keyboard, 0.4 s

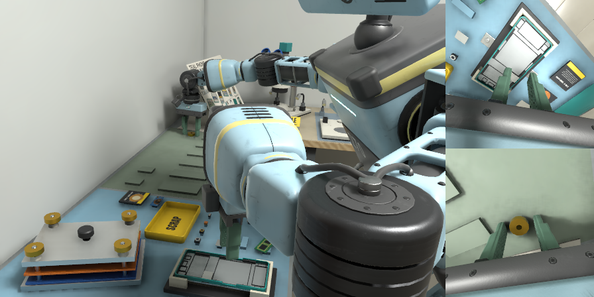R -109 446 1377, 0 100 -1, -91 0 40, 44. L 24 371 529, 1 100 0, 27 0 -96, 27. Base. Camera 1221, 1 35 94, 100 -3 0

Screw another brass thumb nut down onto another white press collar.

R> x23
